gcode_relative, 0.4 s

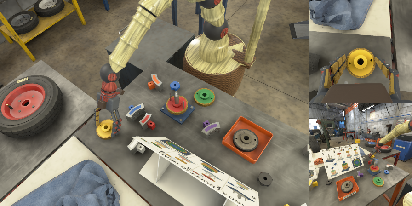R 769 -131 25, 49 4 -87, 10 -100 0, 99. Camera 961 457 935, -38 -44 -81, -62 77 -12

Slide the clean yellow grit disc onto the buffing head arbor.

G91 G1 X0.9 Y-0.1 Z29.6 A0.0 B0.2 C-0.5 S89.3
